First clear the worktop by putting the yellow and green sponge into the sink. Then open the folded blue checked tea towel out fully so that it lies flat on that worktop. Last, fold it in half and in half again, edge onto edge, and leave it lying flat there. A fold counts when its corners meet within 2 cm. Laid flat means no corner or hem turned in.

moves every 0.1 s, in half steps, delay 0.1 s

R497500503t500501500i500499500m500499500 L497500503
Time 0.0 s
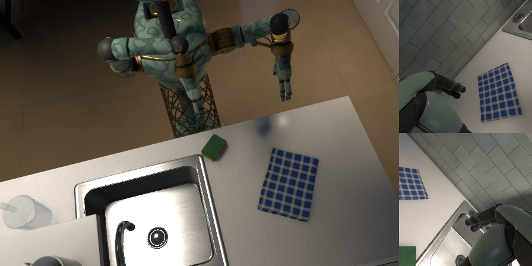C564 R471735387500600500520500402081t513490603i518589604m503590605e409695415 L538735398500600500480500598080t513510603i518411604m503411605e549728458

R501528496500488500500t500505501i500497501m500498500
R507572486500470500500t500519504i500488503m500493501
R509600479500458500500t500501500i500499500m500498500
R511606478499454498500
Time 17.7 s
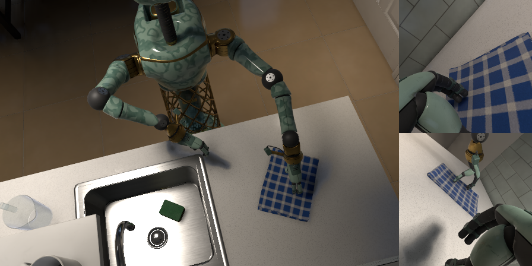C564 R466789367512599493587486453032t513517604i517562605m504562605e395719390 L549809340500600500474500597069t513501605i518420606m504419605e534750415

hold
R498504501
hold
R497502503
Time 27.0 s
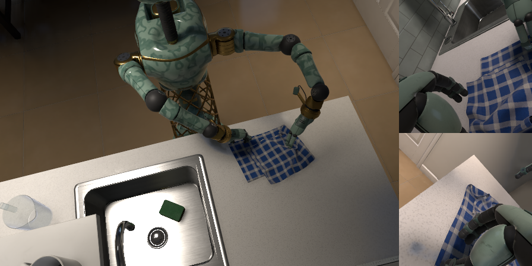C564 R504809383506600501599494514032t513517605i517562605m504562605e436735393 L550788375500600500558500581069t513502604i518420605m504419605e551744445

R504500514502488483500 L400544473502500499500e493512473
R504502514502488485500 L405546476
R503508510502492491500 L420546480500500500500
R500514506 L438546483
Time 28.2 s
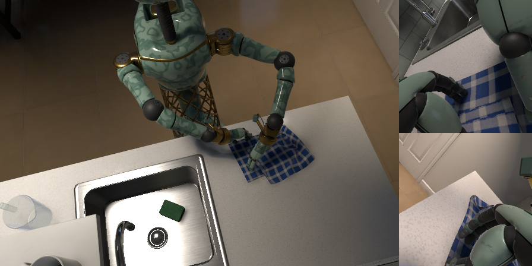C564 R505812386516599504596483523031t512518605i517562605m504562605e432744389 L519813365501600501558499581069t513502604i518420605m504419605e546750432

Rt501498500 L505504495
L510504489
L516504483
Rt501497500 L522502480
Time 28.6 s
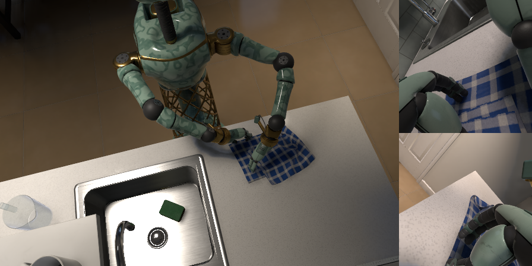C564 R505812386516599504596483523031t512518604i517562605m504562605e432745389 L520813363501600501558499581069t513502604i518420605m504420605e545751430

L523502477t499500501m498499501
L523504477
Rt502496501 L523504477
L523504477
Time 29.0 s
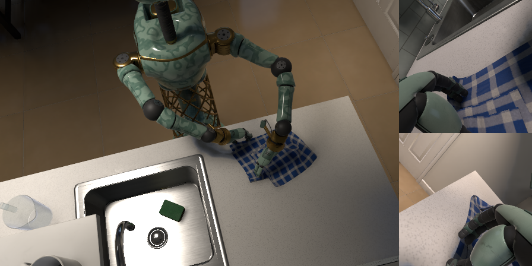C564 R505813386516599504596483523031t512518604i517562605m504562605e432745389 L526813358500600501558499581070t513503605i518420605m504420605e543752427

L525504477m498499501
L523502479
L513498488
Rt503495501 L503490497t498499499
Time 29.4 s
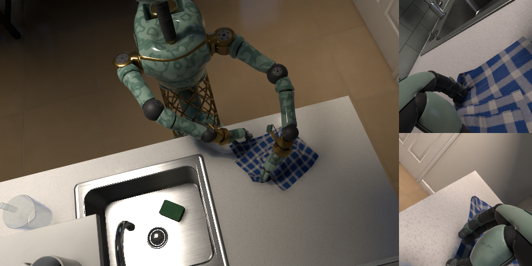C564 R505813385517599504596483523031t512518604i517562605m504562605e432745389 L531813353500600501558499581070t513502605i518420605m504420606e539754422

L499476502m498499500
R495502505 L497464505t500500499
R495494505 L497458505m500500499
R493484504500502500500 L503456510m501500499e504486507
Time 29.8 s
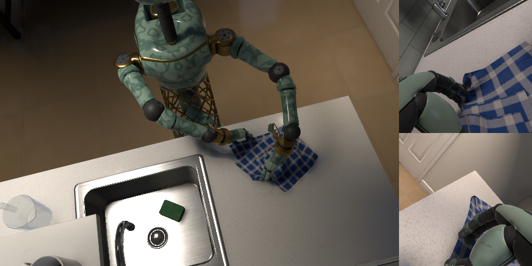C564 R506812385516599504596483523033t513517604i517562605m504562605e432744389 L531808352501600501558499581069t512501604i518420605m502419606e540752422

R489482497500514506500t500498500 L519448524e513490517
R487486489498528517500t499502500e507484504 L537442540m501500500e520482528
R486490485498536523500t498503500e538456535 L550440549e519478532
R484492479498540523500e550450547 L555440552e516482531
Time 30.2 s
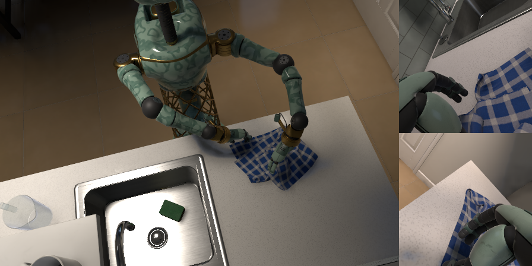C564 R504810384508600502599491510035t514514605i517562605m504562605e432739389 L538796358501600501558499582069t512502604i518420605m503419605e544747428

R487494483496530516500e533474531 L558440553
R493498496 L552446548
L528468528
L505488509
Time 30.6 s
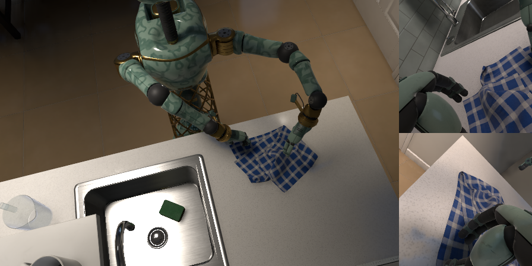C564 R502809381499600500600501494033t513516605i517562605m504562605e438731396 L551784368501600501558499582070t512502604i518420605m503419605e548743436

L494498502
hold
hold
hold
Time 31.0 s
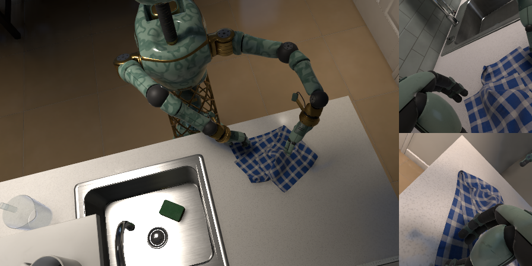C564 R502809380499600500600501494033t513517605i517562605m504562605e438731396 L551784368501600501558498581070t512502604i518420605m503419605e548743436

L498500507
R499498504 L498500507
hold
hold
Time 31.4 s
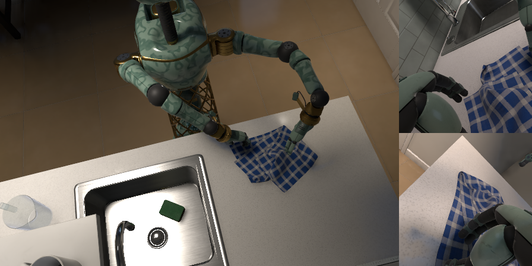C564 R502809381499600500600501494033t513517605i517562605m504562605e438731396 L551784369501600501558499581070t512502604i518420605m503419605e548743437

hold
R496512501501488502500
R498524501501476502500
R498526501500482500500
R496522501
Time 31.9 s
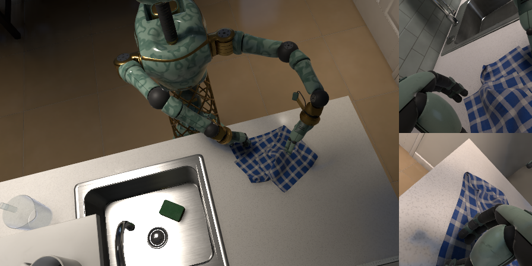C564 R503811380498600500600502503033t513517605i517562605m504562605e438736394 L551784369501600501558498581070t512502604i518420605m503419605e548743437

R495512503
Rt500505499i500496500m500496500 L497500503
R497508503t500506500
Ri501495500m500495500
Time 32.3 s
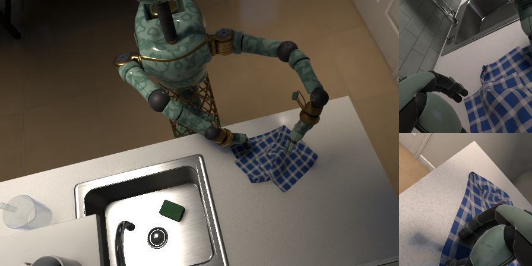C564 R503813380499600500600501506032t512517605i517561605m504561605e438739394 L551784369501600501558499581070t512502604i518420605m503419605e548743437

Rt500504500i500496500m500496500
Rt500505500i500496500m500496500
Rt500505500i500496500m500496500
Rt500505500i500496500m500496500
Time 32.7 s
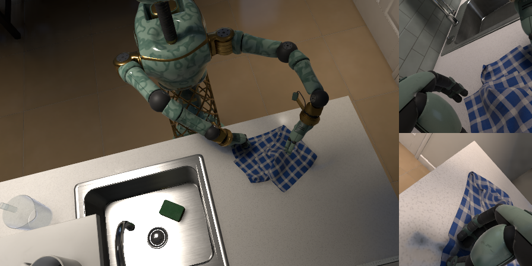C564 R503813380499600500600501506022t512521605i518556605m504556605e438739394 L551784368501600501558498581070t512502604i518420605m503419605e548743436

Rt500506499i500495500m500496500
Rt500506499i500495500m500495500
Rt501506500i500495500m500495500
Ri500495500m500495500
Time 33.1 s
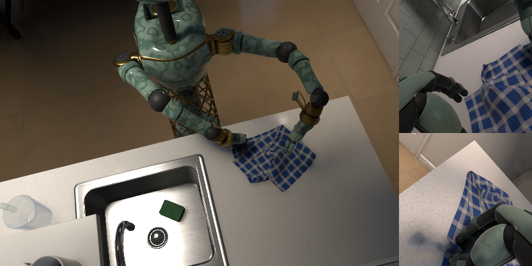C564 R503813380498600500600502506012t512526604i518551605m504551605e439739394 L551784368501600501558498581070t512502604i518420605m503419605e548743436

Rt500504500i500496500m499495500
Rt500505500i500495500m499495500
Rt500506500i500495500m500495500
Rt500501500i500495500m500495500
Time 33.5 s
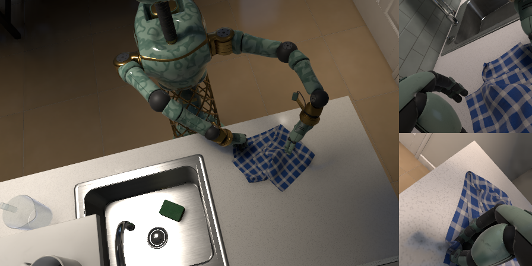C564 R503813380499600500600501506003t512530605i518546605m503545605e438739394 L551784368501600501558498581070t512502604i518420605m503419605e548743436

Ri500494499m500494500 L499500502
Rt501504499i500497499m500499500
Rt502515496i499493497m501497498
Rt503525490i498487494m501495496
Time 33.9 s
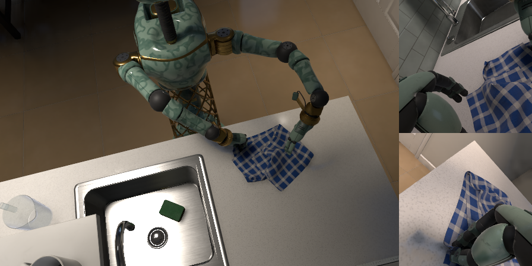C564 R503813380498600500600502506000t512529605i518541605m503540606e439739394 L551784369501600501558499581070t512502604i518420605m503419605e548743436

Rt504532485i498483491m501492494
hold
Rm501492496
R499504504
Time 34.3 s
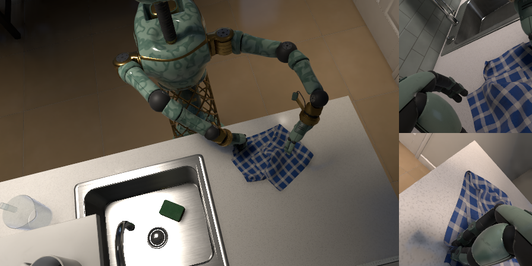C564 R502813380498600500600502506000t512532605i518542605m502539604e439739394 L551784368501600501558498581070t512502604i518420605m503419605e548743436

R497486503
R497464503
R495450505
R493450506
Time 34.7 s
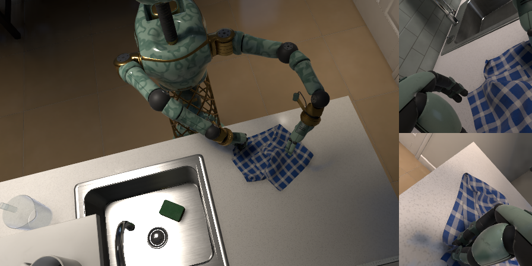C564 R503810380498600500600502506000t512532605i518542605m502539604e438736394 L552784368501600502558498582070t512502604i518420605m503419605e548743436

R493468506
hold
hold
hold
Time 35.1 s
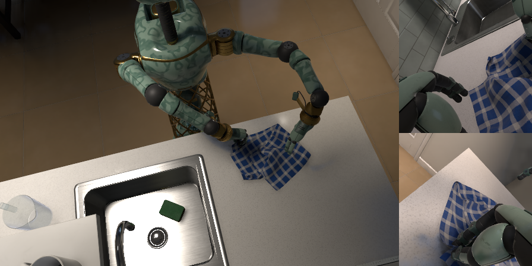C564 R503803381499600500600501506000t512532605i518542605m502539605e437730395 L551784369501600501558498581070t512502604i518420605m503419605e548743437

hold
hold
R494498502
hold
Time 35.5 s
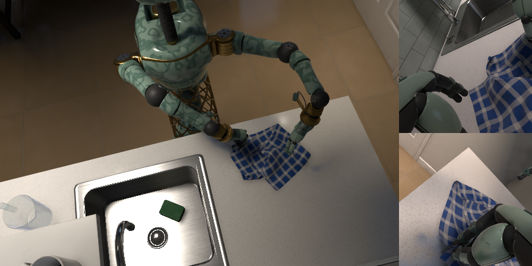C564 R503803380498600500600502506000t512532605i518542605m502539605e437730395 L551784368501600501558498581070t512502604i518420605m503419605e548743437

R494500502
hold
hold
hold
hold
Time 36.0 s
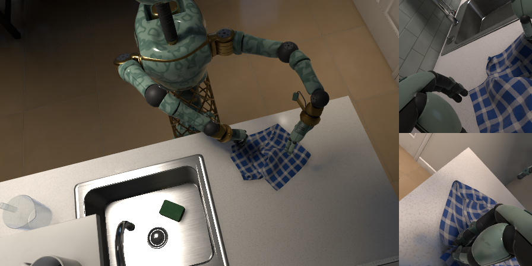C564 R503803380498600500600502506000t512532605i518542605m502539605e437731395 L551784368501600501558498581070t512502604i518420605m503419605e548743437

R494456502500502492500 L496494509502496506500t500496500i500502500m500502500
R493412498500504485500 L497488513506490513500t500488500i500510500m500510500
R493398496500506484500 L495486514506488515500t500486500i500512500m500512500
R495398495501506481500 L495488514506490515500t500494500i500512500m500512500
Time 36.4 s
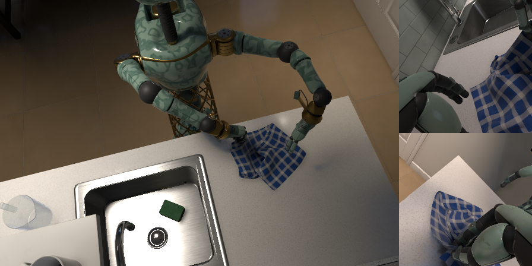C564 R503791379505600500600495504000t512532605i518542605m502539605e433724395 L552782370494600504554500584057t512495604i518426605m503425605e548743437

R495400495501506481500 L498488515506490515500t500495500i500505500m500505500
R495400495501504481500 L497490513506490515500t500499500i500501500m501500500
R490394494502500475500 L497490513506488515500t501488499i500506499m500503499
R486388493502498468500 L497488513506488515500t500498500i500501500m500502500
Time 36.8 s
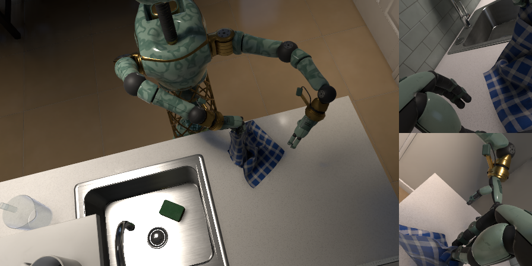C564 R503768377520598500598480500000t512532605i518542605m502539605e424714397 L551780372482598507547502588043t512489604i518433605m504432605e548742437

R481384493502496462500 L497488513504490515500t501489499i500508499m500505499
R478382494503494458500 L495488514506490515500t500503500i500498500m500500501
R478382494503492456500 L495488514506490515500
R480382493501492456500 L496490516506490515500
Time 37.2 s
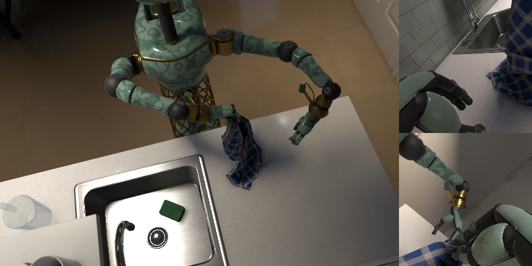C564 R500741375548588503588452503000t512532605i518542605m502539605e410711395 L552777374470595510539503592034t513483604i518437605m504435605e548742437

R480384493501492458500 L498490515506488515500t500503501
R482384494503492458500 L498490515506488515500
R484392496503494458500 L498490515506490515500
R484400496504494460500 L498490515506490515500
